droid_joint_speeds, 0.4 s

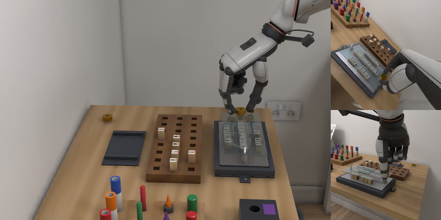R joints 80 9 107 23 71 -114, 276 -469 78, 1 -1 -100, 99 -11 1, 15, tips 21 41 177, 23 91 178, 9 63 101, -14 59 91, -30 57 82. Torso joints 365. Base. Camera 781 586 642, -25 -86 -44, -96 28 -2

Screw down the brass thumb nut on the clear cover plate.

[0.00, 0.00, 0.00, 0.00, 0.00, 0.00, 0.98, -0.048, 0.025, -0.001, 0.045, -0.023, -0.001, 0.000, 0.000, 0.000, 0.000, 0.000, 0.000, 0.000, 0.000, 0.000, 0.000, 0.000, 0.000, 0.000]
